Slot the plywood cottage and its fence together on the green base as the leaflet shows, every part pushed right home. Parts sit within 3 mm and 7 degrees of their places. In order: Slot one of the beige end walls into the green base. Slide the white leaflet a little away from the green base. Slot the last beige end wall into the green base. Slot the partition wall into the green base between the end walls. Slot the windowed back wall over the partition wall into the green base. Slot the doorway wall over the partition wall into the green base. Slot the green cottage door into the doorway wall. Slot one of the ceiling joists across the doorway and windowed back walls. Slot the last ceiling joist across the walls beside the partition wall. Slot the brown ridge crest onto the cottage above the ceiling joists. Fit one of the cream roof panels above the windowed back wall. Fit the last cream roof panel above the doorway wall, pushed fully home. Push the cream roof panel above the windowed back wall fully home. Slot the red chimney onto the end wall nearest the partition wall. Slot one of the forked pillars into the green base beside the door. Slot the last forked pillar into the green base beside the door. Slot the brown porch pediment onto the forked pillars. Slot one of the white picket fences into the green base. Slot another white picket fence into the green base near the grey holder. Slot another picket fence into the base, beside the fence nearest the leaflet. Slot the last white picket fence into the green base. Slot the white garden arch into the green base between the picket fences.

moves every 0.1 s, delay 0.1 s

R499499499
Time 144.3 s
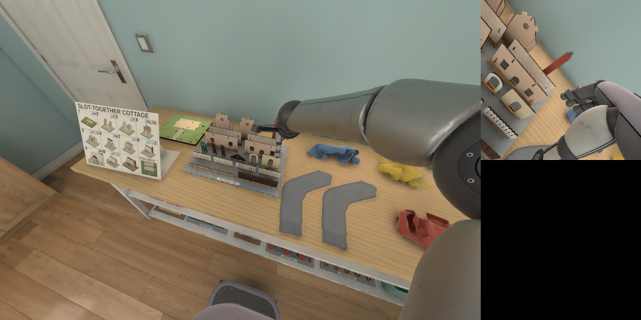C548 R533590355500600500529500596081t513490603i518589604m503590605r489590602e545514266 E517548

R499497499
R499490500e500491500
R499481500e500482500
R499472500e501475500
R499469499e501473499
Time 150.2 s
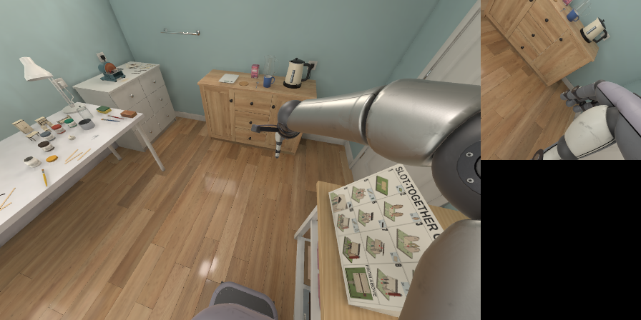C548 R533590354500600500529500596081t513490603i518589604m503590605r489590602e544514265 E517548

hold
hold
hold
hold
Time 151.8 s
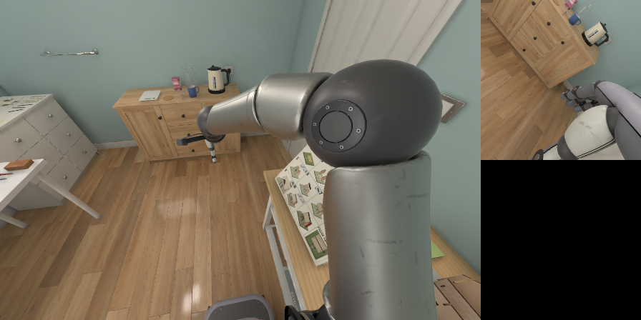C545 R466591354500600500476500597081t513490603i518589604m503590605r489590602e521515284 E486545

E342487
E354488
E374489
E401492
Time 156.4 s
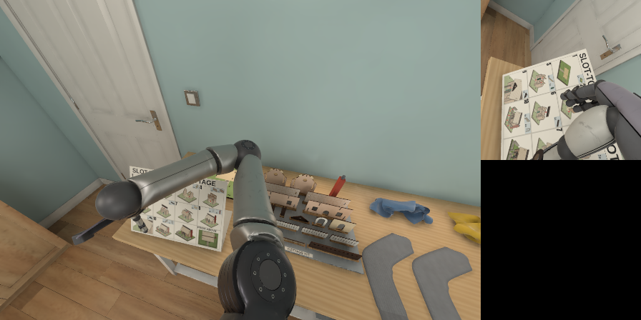C540 R430602316499600500446500584081t513490603i518589604m503590605r489590602e503566339 E425540

R551509542501512499500
R552509542500512499500
R552509542500512499500
R553508542500512500500
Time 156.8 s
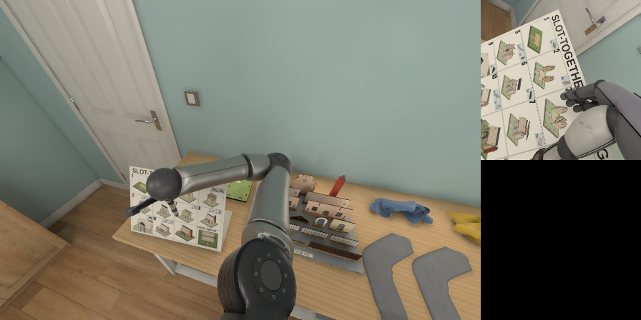C540 R448606331500600500459500591081t513490603i518589604m503590605r489590602e525575336 E425540

R553508541500512500500e554521469
R552508541501512500500
R552508540501512499500
R550507539501511499500
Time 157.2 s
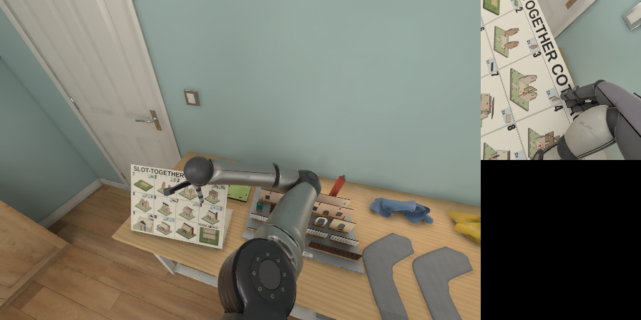C540 R466608346499600500472500596081t513490603i518589604m503590605r490589602e544583326 E425540

R547507536500510499500
R542507532500509500500
R537506528500508500500
R532505524500507500500r499502500
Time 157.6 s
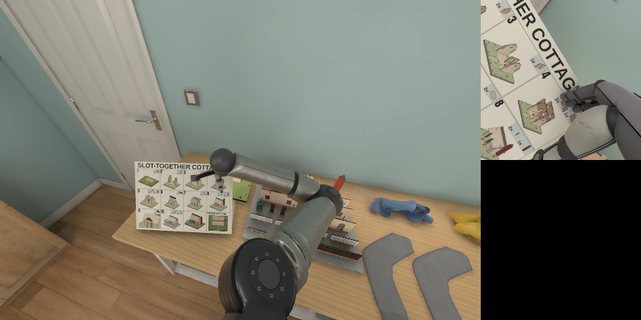C540 R482610358500600500484500599081t513490603i518589604m503590605r490589602e556587316 E425540

R527504520500506500500
R522504517500505500500
R516503513r499501499
R508501507500502499500
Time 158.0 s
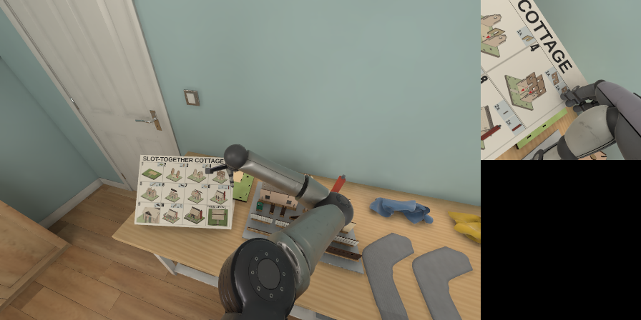C540 R491612365499600500490500600081t513490603i518589604m504589605r489591602e560588311 E425540

Rr500499500
hold
hold
hold
hold
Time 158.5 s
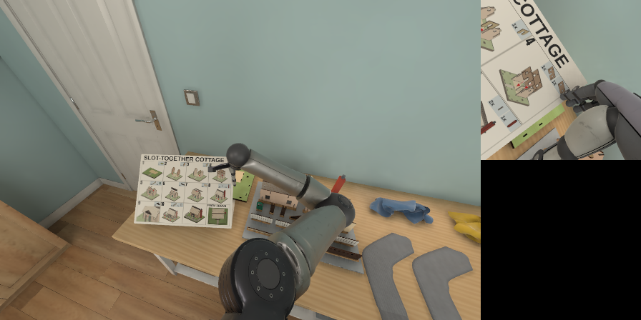C540 R493612366500600500491500600081t513490603i518589604m503589605r489590602e560588310 E425540

hold
R498499499
Ri499501500
Ri499502499
hold
R499500499i500503499
hold
Re498509499
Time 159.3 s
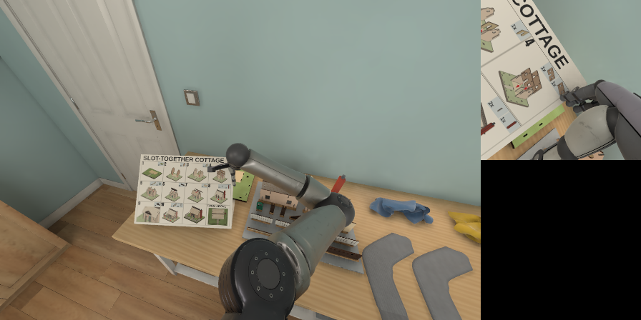C540 R492612366500600500491500600081t513490603i517588605m503589605r489590602e560588310 E425540

Ri501503499e493520500
Re488531500
R499500500500500500500e484536500
Re481538500
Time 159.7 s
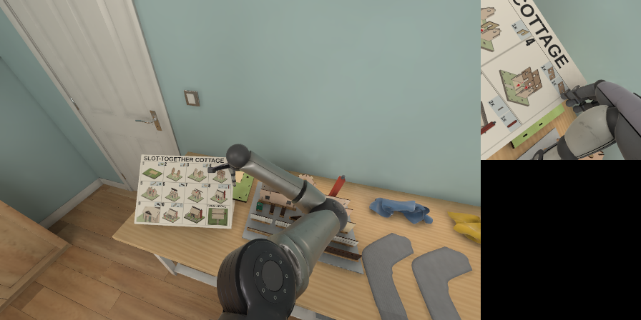C540 R493613366500600500491500600081t513490603i518590604m503589605r489590602e558594310 E425540

Re479537500
Re476535501
Ri500501500e474534500
Ri500499500e472532500
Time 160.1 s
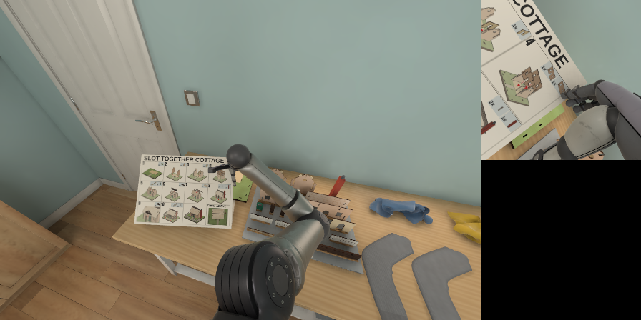C540 R493613366500600500492500600081t513490603i518591604m503589605r489590602e551607310 E425540

Re471530499
Re474525499
hold
R499500499
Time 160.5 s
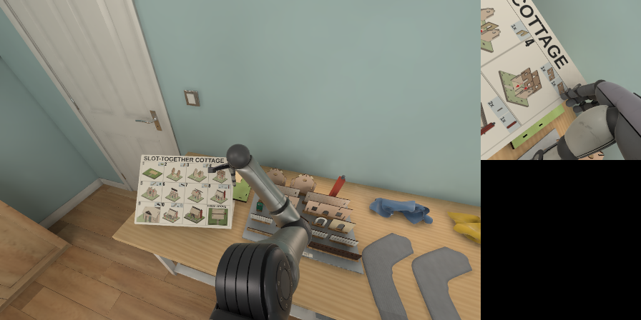C540 R493613366500600500491500600081t513490603i518589604m503589605r489590602e542617310 E425540

hold
hold
Ri500499501
Rr500499500
Ri501500500m501500500r500483501
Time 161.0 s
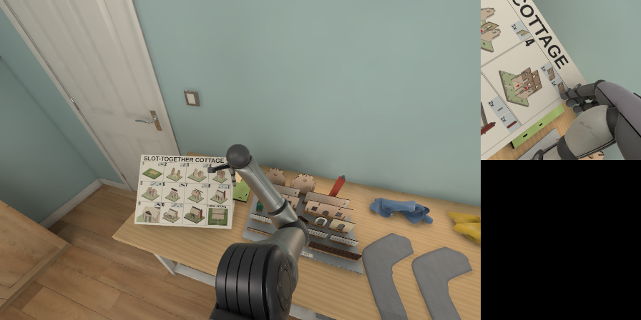C540 R493613366500600500491500600081t513490603i518589604m503589605r489590602e540619310 E425540

Ri502500500r501456489
Rm502500500r502446464
Rr502462455
Ri501501500r502485464
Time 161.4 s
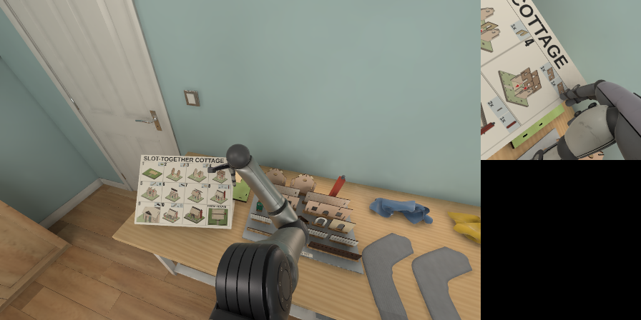C540 R493613366500600500491500600081t513490603i519588604m504589605r490548593e540619310 E425540

hold
Rr500500494
R500500500t500504501i501494501m500496500r500500498
R504501503500501500500t500512501i501489501m500488500e506497499
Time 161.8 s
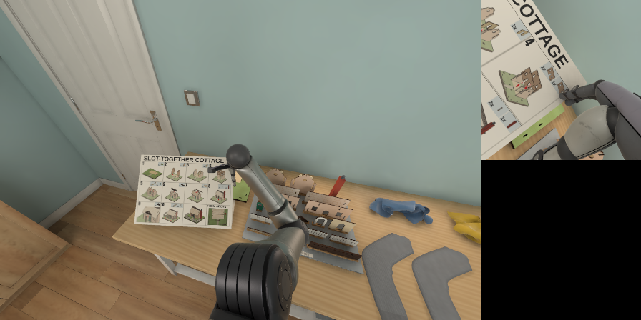C540 R493613366500600500491500600081t513489603i519588605m505589605r492533557e540619310 E425540

R509502507500502500500t500511501i500487500m500488500e512492497
R516503512500504500500t500513500i500490500m500488500e517488496
R521504516500504500500t500511500i500490500m500488500e520486495
R527505520500505500500t500512500i500488500m500488500e523483494
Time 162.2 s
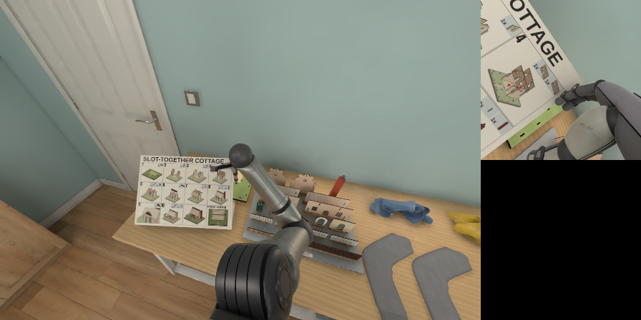C540 R495613368500600500494500600062t513501605i520574605m505577605r492534556e544617309 E425540

R531505522500506500500t500513500i500489500m500488500e525479494
R537505526500508500500t500512500i500488500m500488500e528473493
R542507529500509500500t500510500i500494500m500488500e524474494
R547508533500510500500t500508500i500494500m500495500e516483495
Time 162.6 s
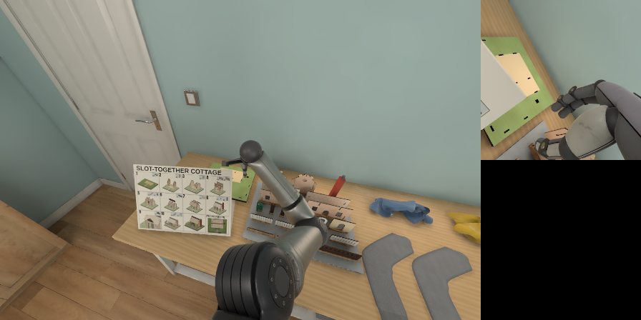C540 R506615376500600500501500600034t513516605i520561606m505563605r492534556e552610307 E425540

R549510535501510500500t500503500i500496500m500496500e507491498
R549511535501511499500t500503500m500498500e502496501
R547513533501510499500t500504499i499497499m500496499r500500499e500497503
R542513529500510499500t500502500i500499500m500499500e498497505
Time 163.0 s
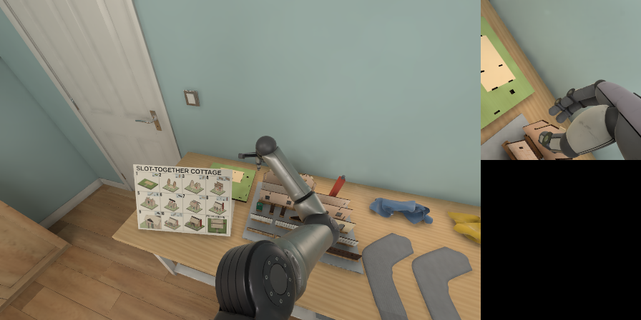C540 R522619388499600500513500599021t513522605i520555606m505556605r492534556e556605306 E425540

R537514525500509500500
R531515520500509500500i500501500
R525516516501507500500r500500501
R517517511501505499500
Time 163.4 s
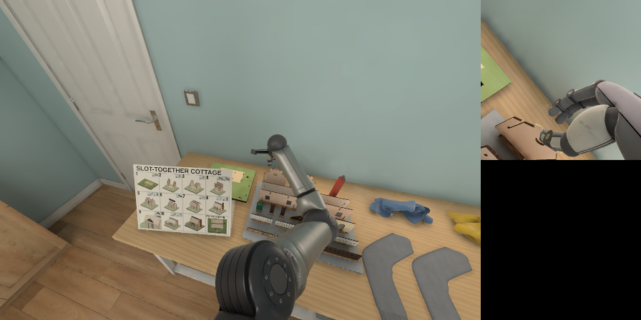C540 R536624398499600499524501597018t513524605i520554606m505555605r492534555e555604307 E425540

R510515506
R504510503e501498500
R501505500
hold
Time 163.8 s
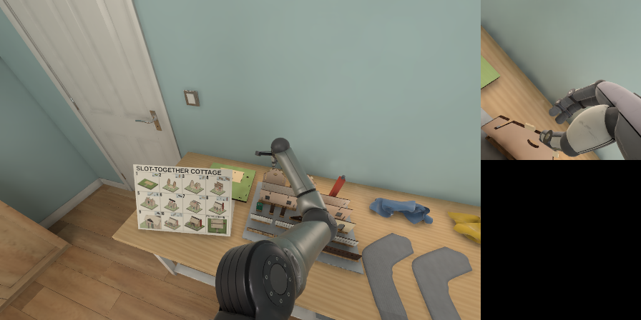C540 R541629401500600500528500596018t513524605i520555605m505555605r492534556e555604308 E425540

hold
hold
R504501495500501500500
R509505492
